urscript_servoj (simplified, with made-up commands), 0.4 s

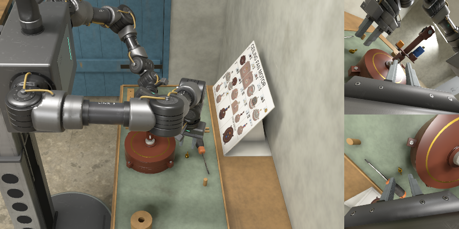R joints 88 5 -109 78 -65 4 91, 545 -33 90, -1 10 -100, -96 29 4, 35. L joints 49 47 -97 106 7 31 80, 404 64 147, 2 -100 1, -84 -1 54, 22. Torso joints 811. Base. Camera 405 -1148 1294, 5 73 -69, 100 -4 4
right: servoj([1.5318, 0.0790, -1.9078, 1.3535, -1.1390, 0.0713, 1.5833])
right: rq_move(174)
left: servoj([0.8541, 0.8264, -1.6919, 1.8513, 0.1143, 0.5370, 1.3922])
left: rq_move(204)
set_torso([0.811])
set_base([0.000, 0.000, 0.0000])

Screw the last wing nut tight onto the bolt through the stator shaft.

right: servoj([1.5074, -0.0258, -1.9777, 1.2299, -1.1679, 0.0733, 1.5156])
left: servoj([0.7861, 0.7717, -1.6137, 1.8089, 0.0498, 0.5201, 1.8241])
set_base([0.000, 0.000, 0.0001])
